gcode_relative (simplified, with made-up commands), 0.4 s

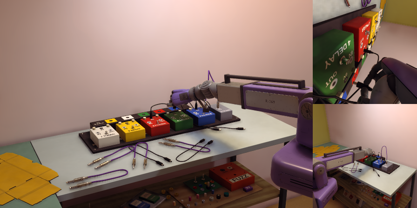R 826 -203 107, 73 -48 -49, 54 84 -2, 0, tips 17 37 105, 19 56 103, 7 33 70, -8 28 65, -17 31 57. Base. Camera -338 1301 797, 61 -72 -34, -77 -64 -2

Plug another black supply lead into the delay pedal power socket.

G91 G1 X4.4 Y-0.9 Z-1.3 A0.3 B-0.8 C-0.4 S0.5
